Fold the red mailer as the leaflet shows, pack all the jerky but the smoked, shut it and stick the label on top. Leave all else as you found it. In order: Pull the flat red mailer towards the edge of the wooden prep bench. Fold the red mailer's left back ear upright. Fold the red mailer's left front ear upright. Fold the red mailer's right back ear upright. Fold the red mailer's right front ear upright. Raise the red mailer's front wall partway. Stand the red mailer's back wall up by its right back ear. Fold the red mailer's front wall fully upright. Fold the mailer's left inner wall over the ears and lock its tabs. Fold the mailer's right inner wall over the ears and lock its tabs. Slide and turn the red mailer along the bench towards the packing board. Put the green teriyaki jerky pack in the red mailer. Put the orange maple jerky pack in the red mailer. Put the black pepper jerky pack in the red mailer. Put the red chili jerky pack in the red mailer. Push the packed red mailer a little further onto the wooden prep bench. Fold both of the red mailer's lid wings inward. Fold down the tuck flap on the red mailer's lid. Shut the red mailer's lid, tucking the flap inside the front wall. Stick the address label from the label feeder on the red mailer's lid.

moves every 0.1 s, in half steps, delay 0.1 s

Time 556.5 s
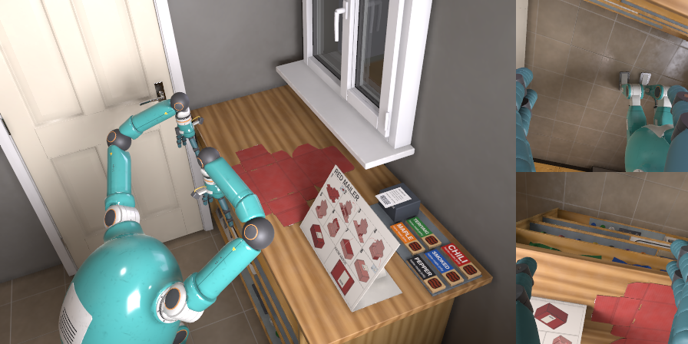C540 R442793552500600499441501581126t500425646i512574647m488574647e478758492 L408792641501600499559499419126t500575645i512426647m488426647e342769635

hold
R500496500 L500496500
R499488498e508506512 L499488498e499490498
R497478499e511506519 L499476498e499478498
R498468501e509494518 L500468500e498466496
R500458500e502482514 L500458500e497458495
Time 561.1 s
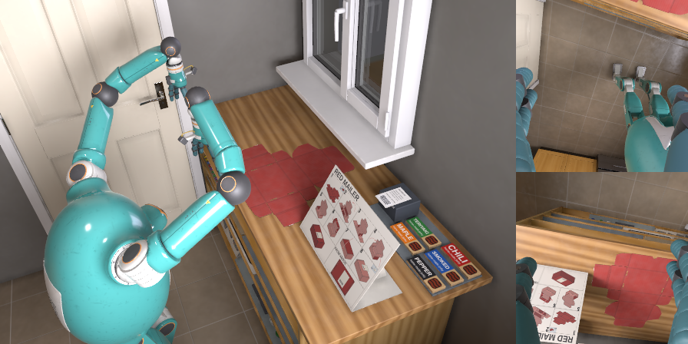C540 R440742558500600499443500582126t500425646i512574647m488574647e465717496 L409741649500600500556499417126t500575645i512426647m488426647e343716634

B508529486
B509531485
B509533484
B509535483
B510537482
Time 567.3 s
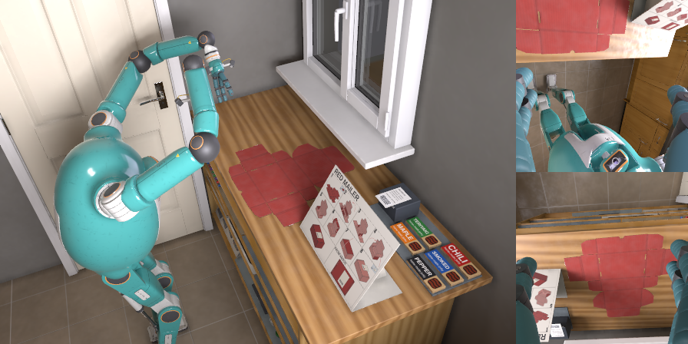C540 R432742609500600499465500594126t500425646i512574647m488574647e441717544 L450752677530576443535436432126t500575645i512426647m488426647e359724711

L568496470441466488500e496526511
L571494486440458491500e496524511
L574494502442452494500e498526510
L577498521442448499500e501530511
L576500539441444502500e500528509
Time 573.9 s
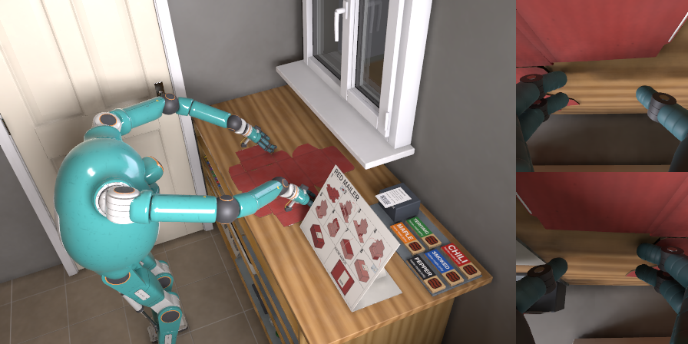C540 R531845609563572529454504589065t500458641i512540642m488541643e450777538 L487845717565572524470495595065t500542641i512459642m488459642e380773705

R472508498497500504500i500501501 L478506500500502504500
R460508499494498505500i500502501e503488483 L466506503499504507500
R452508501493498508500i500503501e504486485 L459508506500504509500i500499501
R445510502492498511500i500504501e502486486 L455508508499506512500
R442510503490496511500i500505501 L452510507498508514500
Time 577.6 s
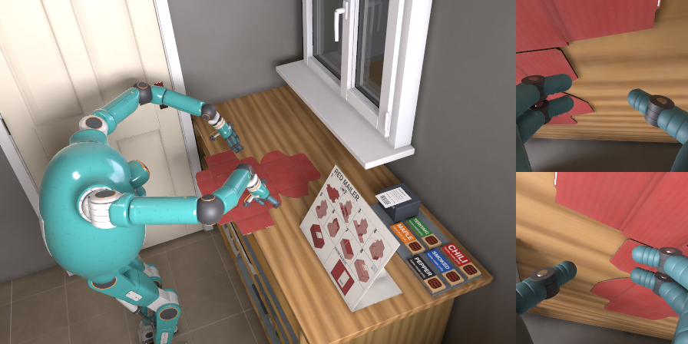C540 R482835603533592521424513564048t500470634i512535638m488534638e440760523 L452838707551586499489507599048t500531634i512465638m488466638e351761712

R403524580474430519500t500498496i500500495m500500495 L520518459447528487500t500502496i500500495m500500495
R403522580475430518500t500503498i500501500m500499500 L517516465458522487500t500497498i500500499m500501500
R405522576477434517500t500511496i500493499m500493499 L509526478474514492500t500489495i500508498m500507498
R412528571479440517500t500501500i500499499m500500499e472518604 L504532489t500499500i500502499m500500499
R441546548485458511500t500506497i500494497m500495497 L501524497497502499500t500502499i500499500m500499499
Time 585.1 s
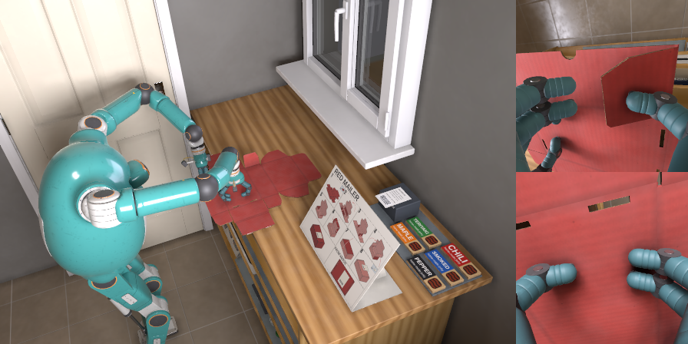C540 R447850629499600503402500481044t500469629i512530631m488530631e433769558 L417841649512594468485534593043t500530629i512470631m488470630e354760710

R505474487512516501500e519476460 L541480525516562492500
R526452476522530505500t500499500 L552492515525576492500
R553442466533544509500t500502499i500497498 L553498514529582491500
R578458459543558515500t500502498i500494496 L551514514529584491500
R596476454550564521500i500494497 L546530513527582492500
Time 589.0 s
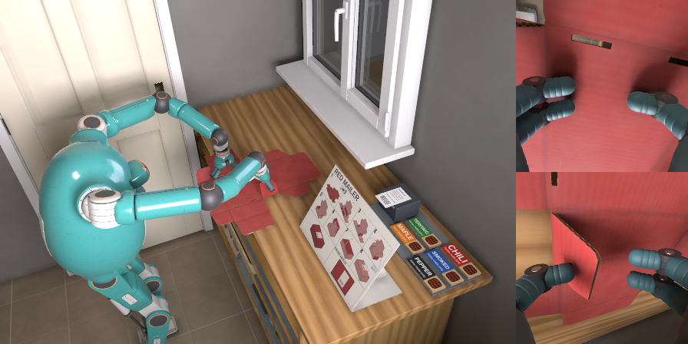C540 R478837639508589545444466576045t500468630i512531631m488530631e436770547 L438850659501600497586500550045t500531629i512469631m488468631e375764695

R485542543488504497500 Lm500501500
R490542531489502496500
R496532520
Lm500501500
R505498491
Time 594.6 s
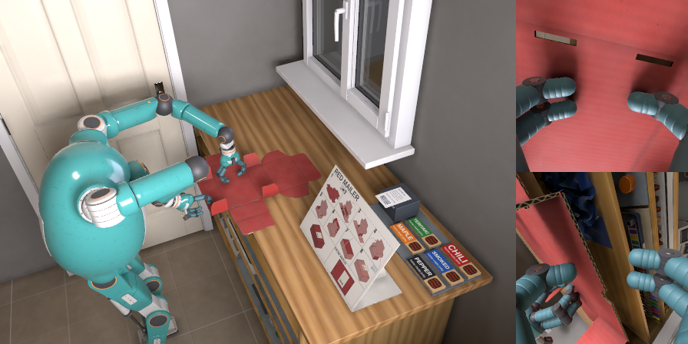C540 R416852621567564537431572501044t500469630i512531631m488530631e424762575 L444850662501600497586501550044t500531629i512470629m488470630e378766691

R536504510e508490489 L500522500
R544506512e511490486
R542500513 L498524501i500498504
R528480509499498503500
R515458504500498504500
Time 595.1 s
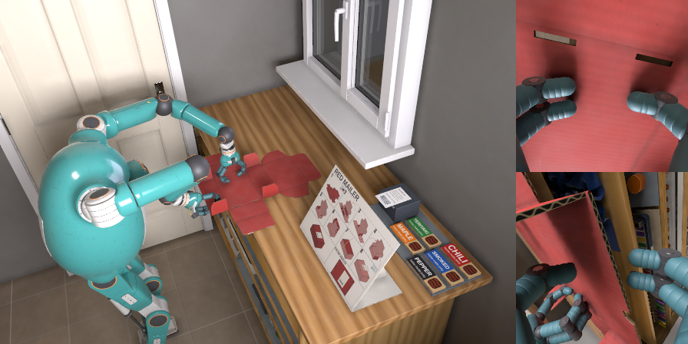C540 R425852623567564537431572501044t500469630i512531631m488530631e426759572 L444850662501600497586501550044t500531629i512470629m488469630e378766691

R516446506499500507500 Lt500502502
R526444512498500510500
R539450517496498511500
R550458521498498510500 Li500498504m500499502
R551470522498500510500m500493498 Lt500502502i500497505
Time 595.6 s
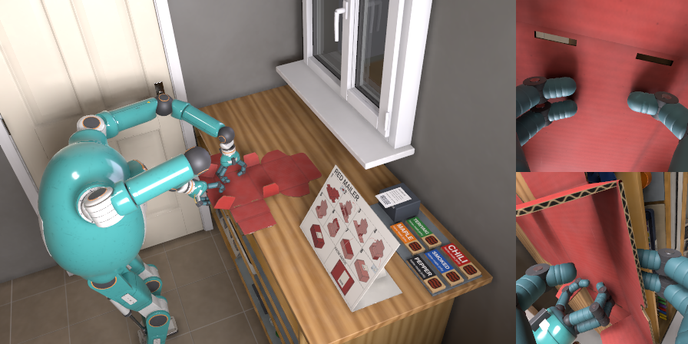C540 R430839625561570536425566498047t500469630i512531631m488536632e429746566 L444850662501600497586501551044t500532629i512470629m488470630e378766691

R543482520499500507500m500492498 L496524500
R512492506501502502500m500492498
R479494492503504496500t500506500i500496500m500496500e494496510 Lt500501502i500496505m500496502
R467474482505506502500t500514500i500488500m500498500e496480497 Li500495505
R477450480512512516500i500488500e509460463
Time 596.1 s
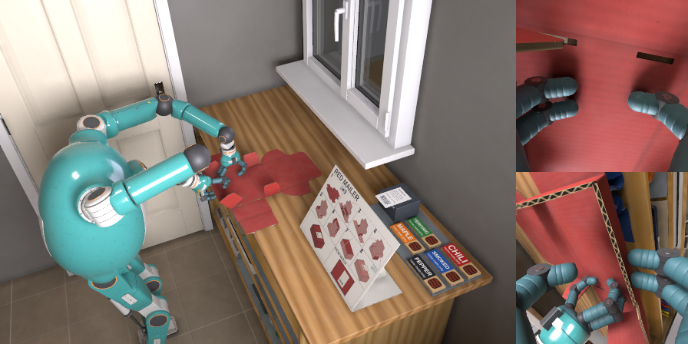C540 R432835626559572536423564499042t500472630i512529631m488533631e430741563 L444850662501600497586501551044t500532629i512471630m488471630e378766691

R516452477522524541500t500509500i500495500 Li500495505m500496502
R556462478530536563500t500506500i500502499 Lm500495502
R577470475536540576500 Li500494505
R579470476540542579500t500504500
R576470479538540575500t500494499i500496499m500498500e507512388
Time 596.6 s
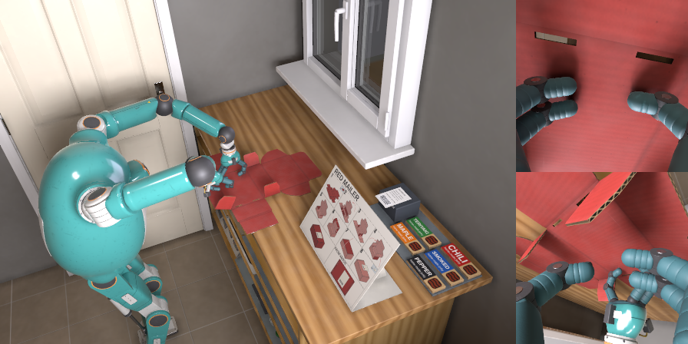C540 R441824619531585543408516535027t500485630i512526631m488532631e436734537 L444850662501600497586501551044t500531630i512470630m488470630e378766691

R572472484537538569500t500499496i500489497m500492498e507552399 Li500494505m500495502
R569474483536540567500t500499500i500492500m500492500e508598401 L494520501i500493506
R570478475535540570500t500503500i500489500m500488500e502610415 L494512501497500499500
R570478480535542574500t500504502i500496501m500489501e496592444 L496502495495500498500
R565480491534546577500t500500501i500495500m500488500 L498490486492498497500i500492505
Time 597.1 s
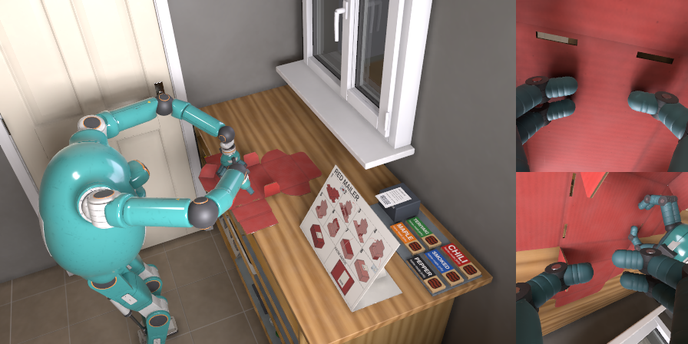C540 R460817614497575566441445559017t500484629i512515630m488522631e438751509 L444849662501600496586501551046t500532631i512471631m488467632e378765691

R557486504530552577500t500500501m500495500 L503486470488498494500t500500499i500492503m500501499
R549492514524558577500t500501500m500495500 L509488449486496493500t500499498i500496500m500503498
R542498524517560578500t500499499m500499500 L512496437483496493500i500503496
R540504532515560577500t500506495i500494497m500493497e500538524 L512500432481496493500i500505496m500502499
R540506537514558580500t500502500i500499501m500498500e499546527 L514500436482494495500i500505497
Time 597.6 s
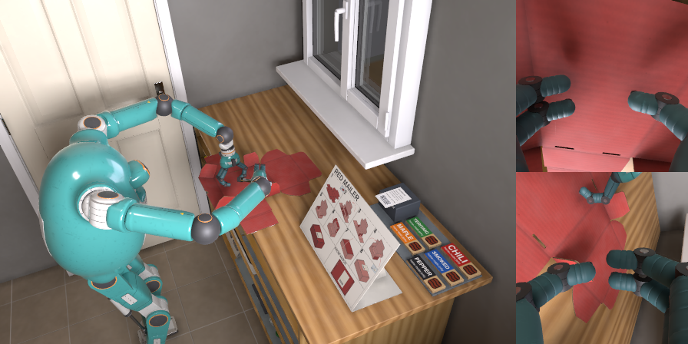C540 R474813617492551585527419552010t500485629i512512630m488513631e437766507 L446847650507598483585503553048t500532629i512466633m488468631e378766692

R537506536515554582500t500503499i500498499m500497499e498554532 L513500439484494494500m500501500
R537508536515550583500t500499502i500502501m500501501e495558536 L509508449487496495500
R540504537518548584500i500502501e492554539 L507514468489498496500
R537510536521546585500e491550542 L503522483
R537508536522544587500e489546543 L502518495
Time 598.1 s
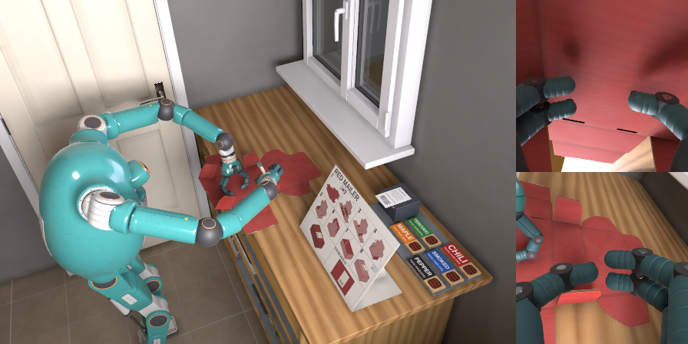C540 R486813627502536593593465512006t500488629i512511630m488511630e436780517 L449848637512595472583506556045t500532629i512469631m488469630e380770689

R532512536522540589500e487548546 L501516497
R521530534525536590500e479558550 L497520499
R514538533527532585500e475558550 L498520501i500500501
R510540531525526577500e472552549 Lt500500501
R506544526521520563500e474546543 Li500500502
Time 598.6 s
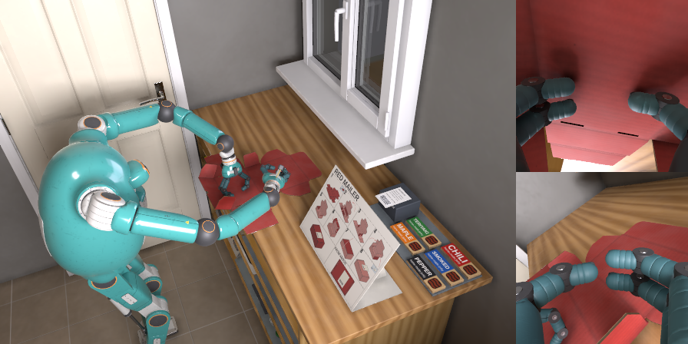C540 R492818637512519597587546481006t500488629i512511631m488511630e431794530 L450849636512595472583506556045t500532628i512469629m488469630e380772688

R499550521514514540500e475540536 Li500500503
R494552516507508519500e478530533 Lt500500502
R493548512 Li500500504
R493536508
R495522504 Lt500500502
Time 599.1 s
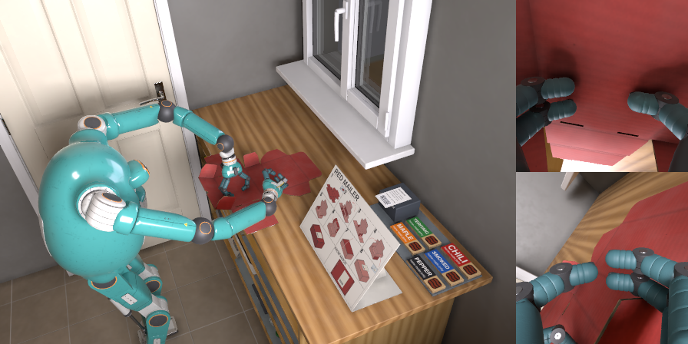C540 R492830641516513598570569479006t500488629i512511631m488511630e425803540 L450849636512595472583506556045t500531629i512469629m488469630e380772688

Li500501504
hold
Lt500500502i500501504
R493500499498498501500 L501520502500498500500i500501505
R483494501498492496500m500498499 L508524503500496500500t500500502
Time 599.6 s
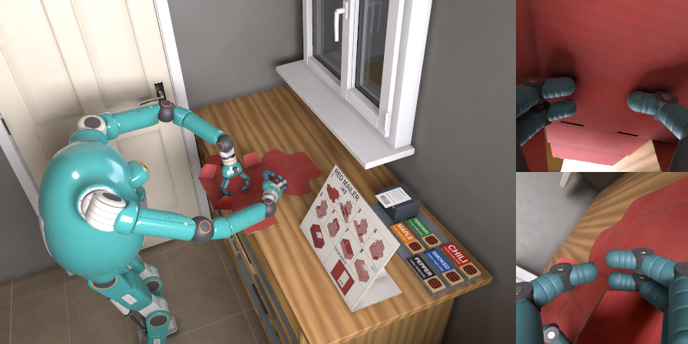C540 R491832642516513598570568479007t500488629i512511631m488513631e424803542 L450849636512595472583506556045t500531629i512469629m488469630e380772688

R473488499498488490500 L511526504500494500500
R466484494498486486500 Lt500502503
R465486488497486484500m500496498 Lt500504503i500502505
R464492486497488484500m500495498 Lt500505503
R471496490499490489500m500494497 Lt500506503
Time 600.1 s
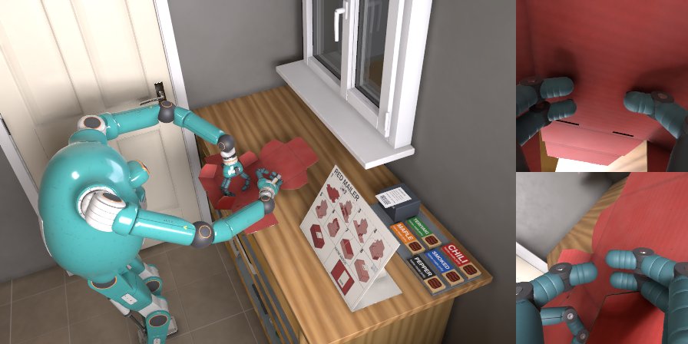C540 R484826641507514599581558487008t500487629i512511631m488514632e425804537 L451849636512595472581507558042t500528629i512468630m488469630e381772687

R481504493 Li500503505
Rm500494497 Lt500507503
Lt500507503
Lt500508503i500503506
R496512497498500501500
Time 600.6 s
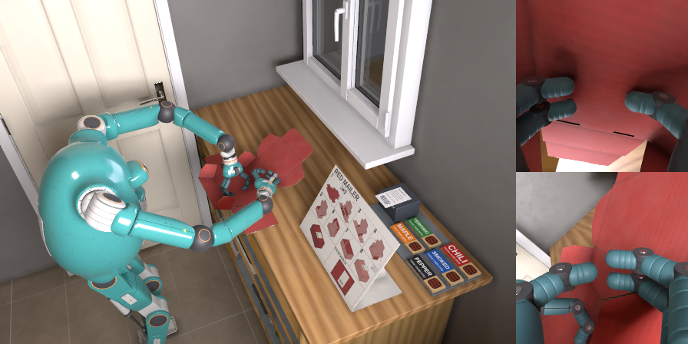C540 R481825640504513599583554490007t500487629i512511631m488511631e425804533 L450849636512595472581507558043t500529629i512469630m488469630e381772687

R486508493498496496500m500496498 Lt500508503
R471504490498490490500 Lt500507503
R459504484499486483500 L506526504
R450506479499484480500
R448512478500484482500
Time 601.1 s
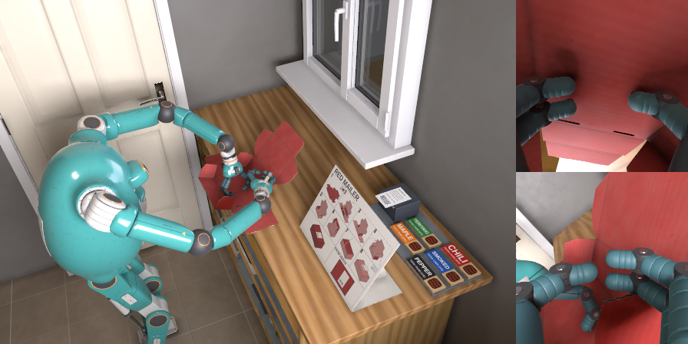C540 R475823638497514599590544496006t500487630i512511631m488510630e425805529 L451849636512595472581507558046t500532629i512469630m488469630e381772687

R448520478500484482500m500499499e488516461 Li500502505
R450526479501484484500e488516466 Lt500505503
R453532480500486487500m500501501
R462534485500488491500m500503501
R472534487500492496500m500504502 Lt500504503i500501505
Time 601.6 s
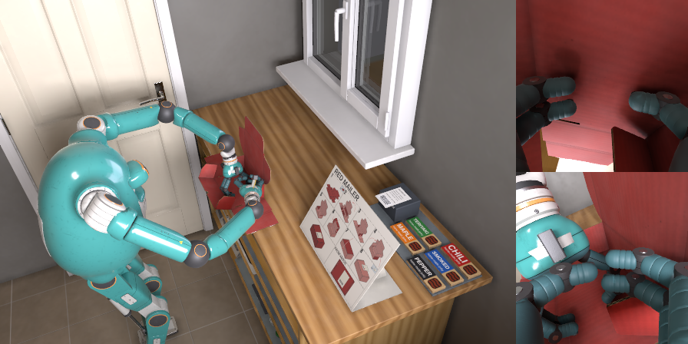C540 R461825633486514598596527509004t500487629i512511631m488506628e422809520 L451849636512595472581507558046t500533630i512470630m488469630e381772687

R485528492500494500500m500506503
R492528497499496503500m500505503
hold
R497526499m500504502 Lt500504503
Lt500503503
L504522503501498497500
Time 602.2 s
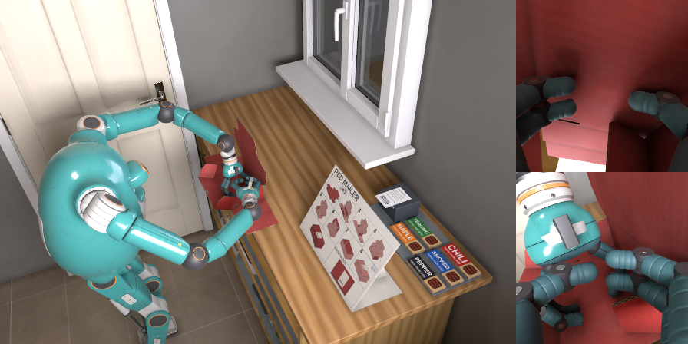C540 R459826632484514598597522512006t500487629i512511631m488511630e421810518 L451849636512595472581507558046t500532630i512469631m488469630e381772687

R496530497m500503502 L498504505503498492500
R496534497 L488482508505496487500t500503502i500500504e480472532
L479456508508494479500t500500499e470452543
Rm500505502 L469440499510492471500t500497498i500499499
L450456484514488464500t500497498i500500497
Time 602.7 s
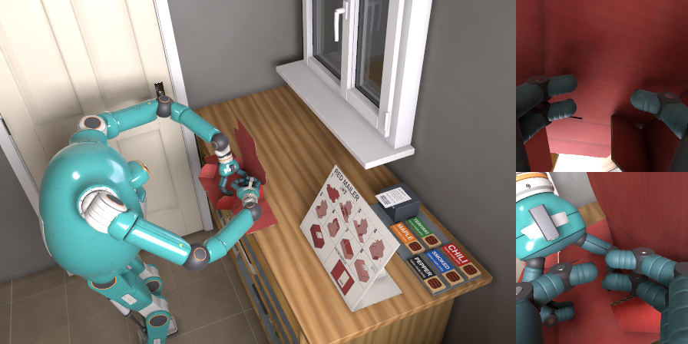C540 R459826632484514598597522512006t500487629i512511631m488509630e421810518 L448844637522595476579497561048t500535632i512470635m488469630e377766693

L438474467514488460500i500500496
Rm500505502 L434480458515488457500t500499499
Rm500506502 L432484455518486454500
L436486453517484452500
L443508459513486458500
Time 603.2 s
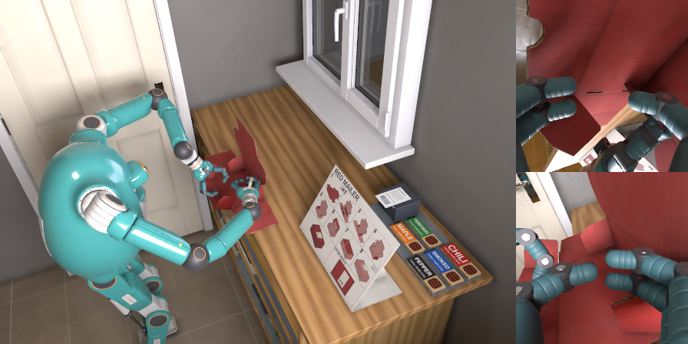C540 R459826632484514598597522512006t500487629i512511631m488510630e421810518 L432835629558581495563458565045t500532630i512470631m488469630e371765698

L453536467508490470500
L480550485504496485500
L510548502502498495500
L530538512
L536526514
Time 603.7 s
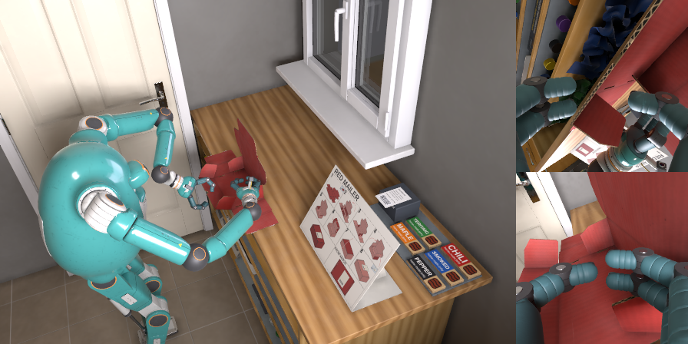C540 R459826632484515598597522512006t500487629i512511631m488511630e421810518 L424842623576565506546440566045t500532630i512470631m488469630e374782691

Rm500506503 L538496515497502504500
L538468515496502506500
L544462517495502509500
L550468521494502512500
Rm500505502 L550478521495502509500
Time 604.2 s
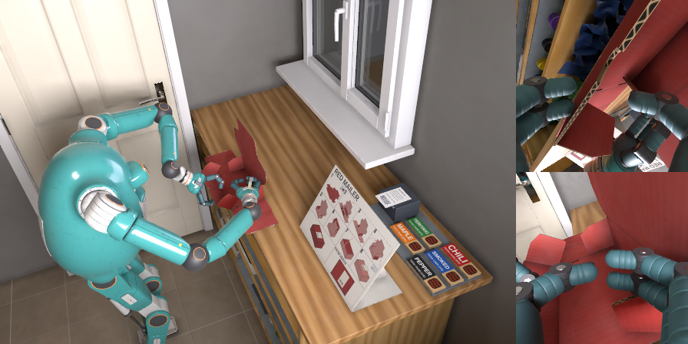C540 R458826632484515598597522512007t500487629i512511631m488511631e421810518 L433839627573568504549444567046t500532630i512470631m488468631e373776694

L544490519496502506500m500504500
L531498514m500506500
Rm500505501 Le504490498
Lm500507500
Lm500507499
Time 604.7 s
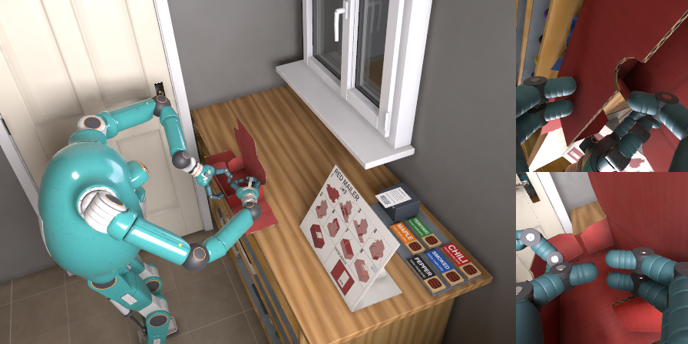C540 R458826632484514598597522512007t500487629i512511631m488511631e421810518 L441836630570572500553448567047t500532630i512470631m488466631e374769696

L506504504m500507499
Lm500507499
R496538495503500501500 Lm500508499
R493544494508500489500 L509504505
R493548494511498481500 Lm500508498
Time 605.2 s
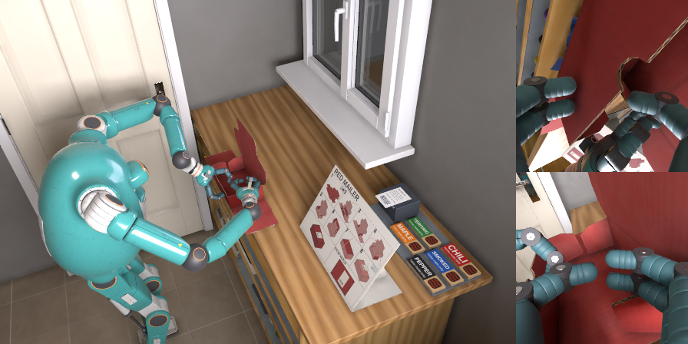C540 R458826632485514598597519512007t500487629i512511631m488511630e421811518 L441836629570572500553448567046t500532630i512470631m488468631e374769695

R493550494510498480500 L509502505
R496550495511500481500
R497550495510500484500 L507502506
R500546496506500493500m500503502
R502542499501500502500m500501501 Lm500507498
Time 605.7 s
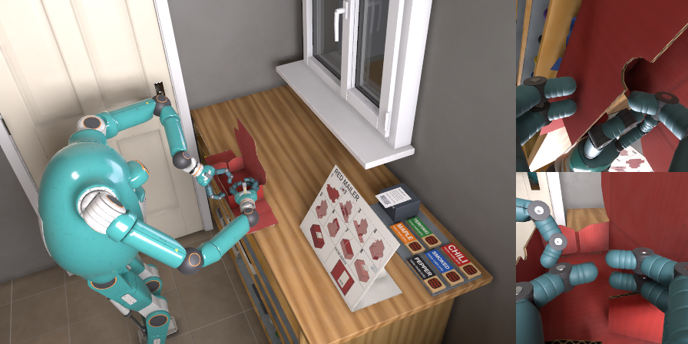C540 R457829632487506599599491514008t500487629i512511631m488514631e415817520 L441836630570572500553448567045t500532630i512470631m488469631e374769695

R504542503502500504500 Lm500506498
R504542505503500501500m500500501 Lm500505498
R503540501m500499500
R501540497 Lm500502499
Lm500501500
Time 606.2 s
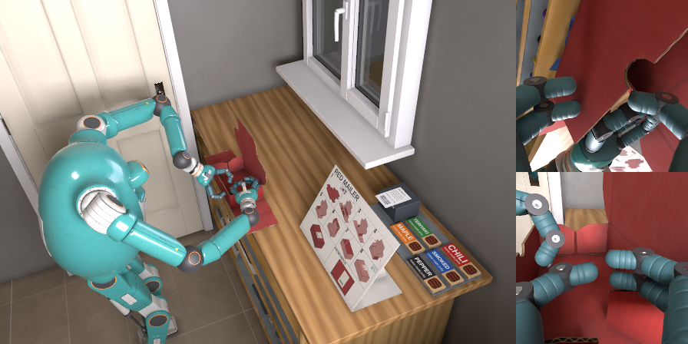C540 R457829633487506599598487514008t500488629i512511631m488514632e415817522 L441836630570571500553448567043t500532630i512470631m488473629e374769695

Rm500498499 Lm500501500
Lm500499500
R503538496504500500500m500498499
R506534499507500492500m500498499 Lm500498501
R508532498507500492500m500498499 Lm500498501
Lm500498501
hold
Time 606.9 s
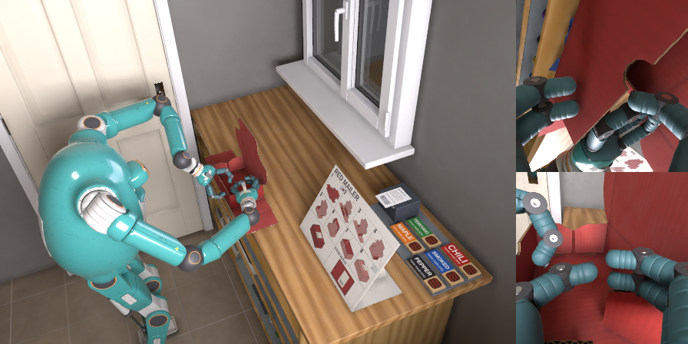C540 R458829634487506599598484514007t500487629i512511631m488512631e415818523 L441836630570571501552448567044t500532630i512470631m488471630e374769695

hold
R502530495505500502500 L495480503m500499500
R502528495504498505500 L483458506
L458452518503500501500
Rt500501500 L431462533506502504500
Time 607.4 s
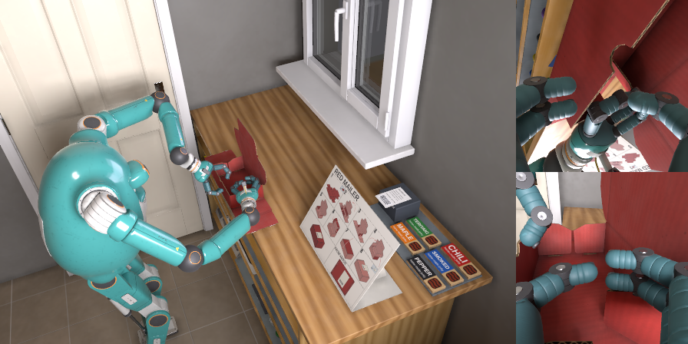C540 R458829634487506599598486514006t500487629i512511631m488510630e415818523 L438829631570571501552448567045t500532630i512470631m488470630e373766697

L413478550509504505500
R502528495503500501500 L407498566512504506500
L426518586514506507500
L451530603517508507500
Rm500501500 L470536614518508509500
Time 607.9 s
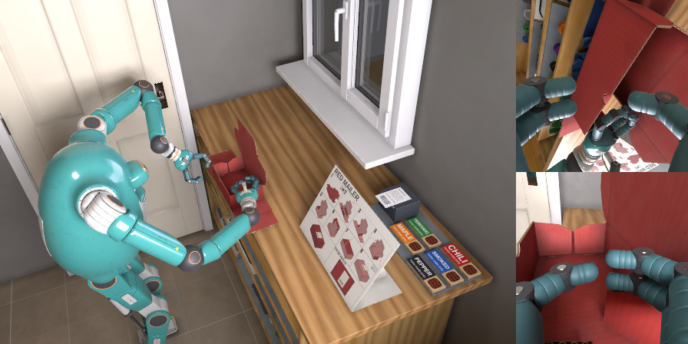C540 R458829634487505599598486513006t500488629i512511631m488510630e415818523 L416827649567574506558443559045t500532630i512470631m488470630e355758710

L478538617518508509500e412468529
L480540616518508509500e421470520
Rt500499500 L480540616518508509500
L482542615518506509500
L485544609517506507500
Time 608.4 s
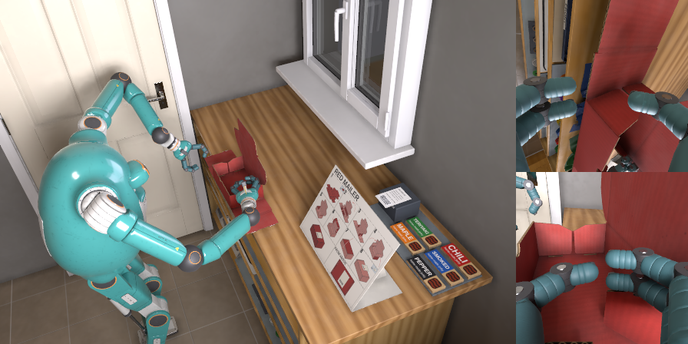C540 R458829634487505599598485513006t500488630i512511631m488511630e415818523 L409837682562577514566439544045t500532630i512470631m488470630e331750718

Rm500501501 L498552594512506506500
Rm500502501 L512558576507504506500
L528550555506502504500
L539532539503500501500
L541506525497498499500
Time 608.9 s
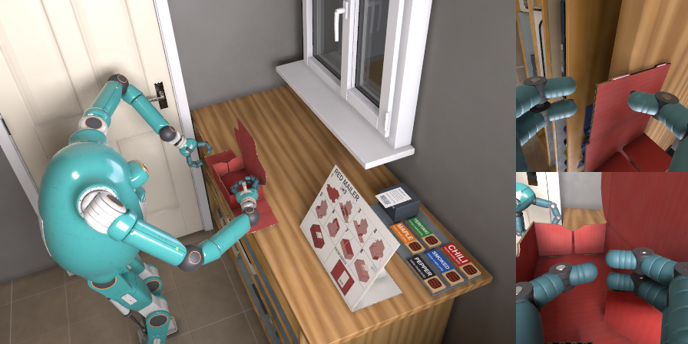C540 R458829634487505599598486514007t500487630i512511631m488511631e415818523 L411850703559578518571438535045t500532630i512470631m488470630e327753718

L536478516494496496500
L522446505489492490500
L509422496484490485500
L506416484481490487500
Rt500501500 L509420476480492490500
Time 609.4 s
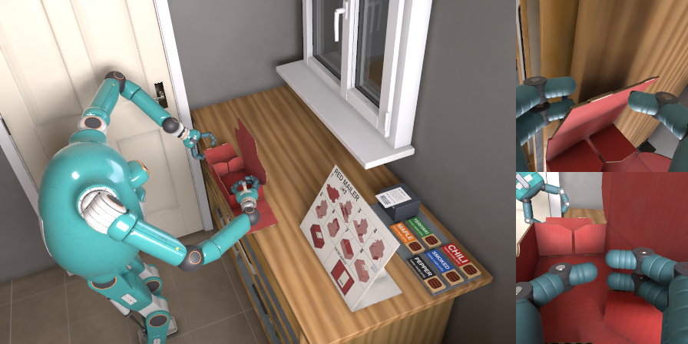C540 R458829634487505599598486514007t500487630i512511631m488512631e415818523 L417837705565575515563437545045t500532630i512470631m488469631e325749718

L517424465480494490500m500501500
L525430455482496491500
L534442446487500495500e515474495
L543452442489502501500e537476494
L551464440494502507500
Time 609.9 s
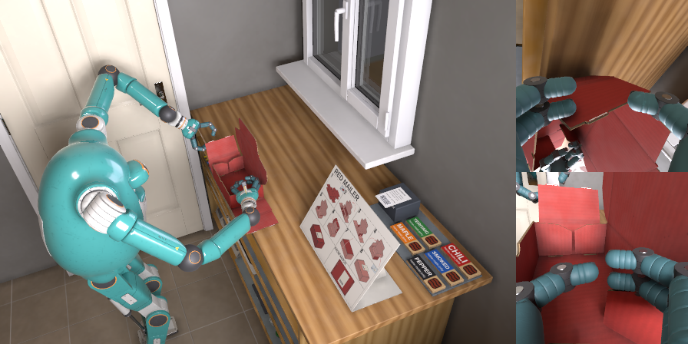C540 R458829634487505599598485514006t500488629i512511631m488512631e415818523 L423818693570571505556440557045t500532630i512470631m488469631e321741717

Rm500499500 L555476443498504510500m500502500
L552484451502504510500
Rt500499500 L545492463502504510500
L525498479
L511502495m500500499
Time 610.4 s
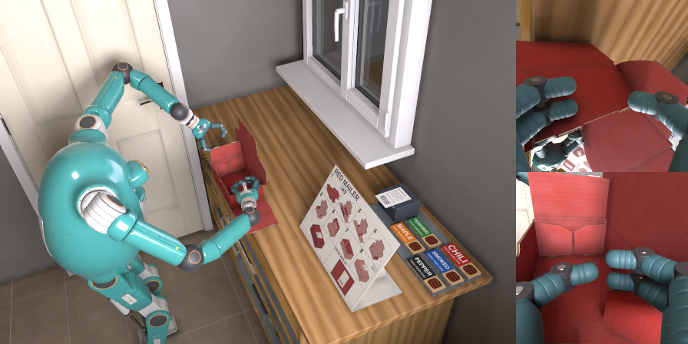C540 R458829634487505599598485514006t500488630i512511631m488511631e415817523 L435812679564577503563446556044t500532630i512470631m488470631e338737714

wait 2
Lm500499500
Rm500501500
L505504502
Lm500498501
L505504502
hold
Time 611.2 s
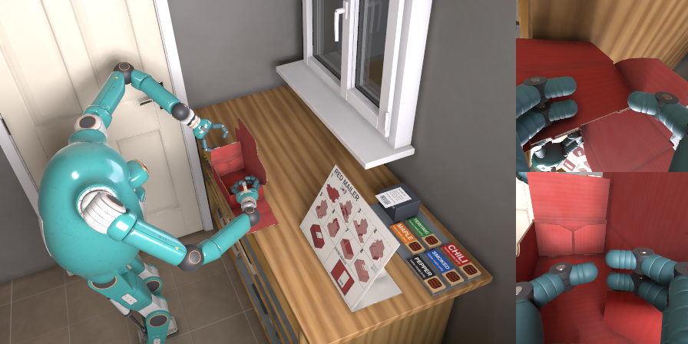C540 R458829634487505599598485514007t500487630i512511631m488511631e415817523 L436812679564577502563446556045t500532630i512470631m488470630e339737713

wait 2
L514508496490494507500
L524514491481484516500
L534522484470472525500
L539530479458462533500
L530540479451450537500
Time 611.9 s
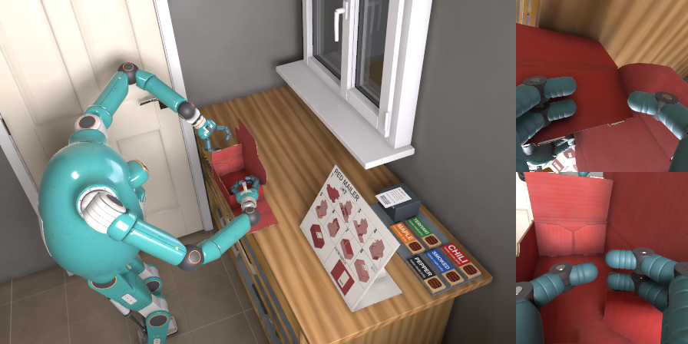C540 R458829634487505599598485514007t500487630i512511631m488511631e415817523 L439815677555583498561461570045t500532630i512470631m488469631e346737711

L517546481449440537500
R502524495 L510546484457432540500e550524479
R502518495 L507542486469430541500e553516472
R502514495504500503500 L502538490482428546500e557510466
R502510495502500504500t500501500 L497536495492430548500i500499501m500501500e561510460
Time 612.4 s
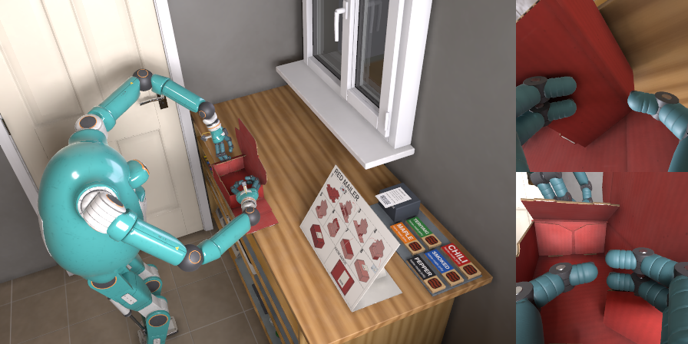C540 R458829634487505599598485514007t500487630i512511631m488511631e415817523 L443826672528595484514512598045t500532630i512471630m488469631e361743705

R502506495502500504500 L496538497508440540500m500501500e561504451
R501502497 L499542498522454532500i500496502
R502502499502500504500 L502548499520474519500i500495503
Rt500499500 L501554497513488509500i500495503
Rm500499500 L501550497
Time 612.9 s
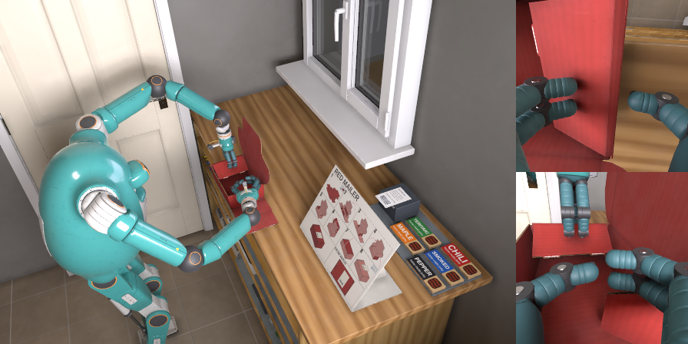C540 R459828633487505599598487513006t500488629i512511631m488512631e415817522 L442836670501600497463503593045t500532630i512470630m488470630e376745693

L501544497i500501500
R497508499 L500528500
L500512500i500502499
Rm500498500
hold
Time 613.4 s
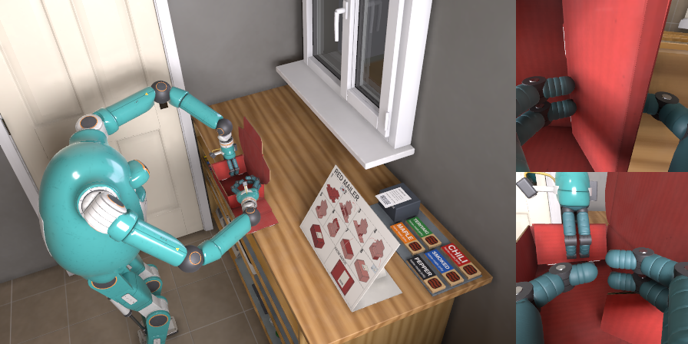C540 R459828633487504599598488513007t500487630i512511631m488512631e415817522 L442844669500600500462500592045t500532630i512469631m488469630e378750691

Rm500498499 Lt500494500
R498510501m500498499 L500508504
R498512501 L499510507t500490500
Rm500498499 L497510508496502497500t500500499i500502499m500502499
L496510506494500492500t500501499i500503499m500503499
Rm500498499 L498508505490500487500t500501499i500504499
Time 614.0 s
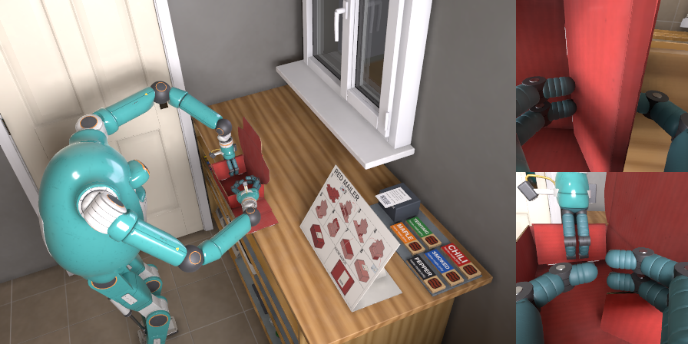C540 R459828633487504599598488513007t500487629i512511631m488511631e415817523 L441845671502600498462502593038t500525629i512469630m488470630e378751692

Rt500501500 L498506505486500485500m500503500
L497506508482498482500e464502535
L497504508481498478500
L499504507481498478500t500499499i500503499m500503499
R497510499m500499500 L498504505481496478500t500498499i500504499
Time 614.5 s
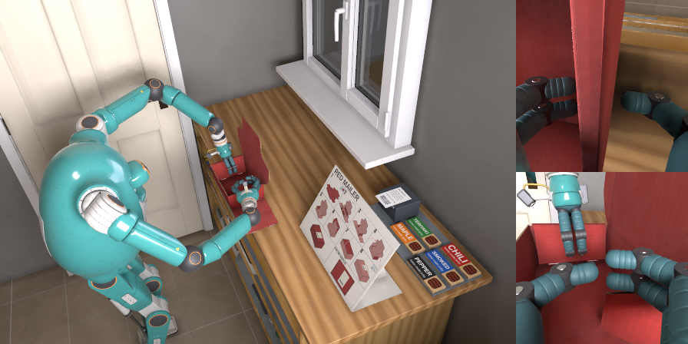C540 R459828633487505599598488513006t500488629i512511631m488511630e415818523 L441846672519597484463522590037t500525629i512471630m488471630e369752700

L498502505480496476500m500504499
L498500505480496476500t500497500i500504499m500504499
Rt500499500 L498502505482496480500t500497500i500505499m500505499
L500502504485496483500t500497500i500505499
L502500504490496489500t500497499i500505499m500505499
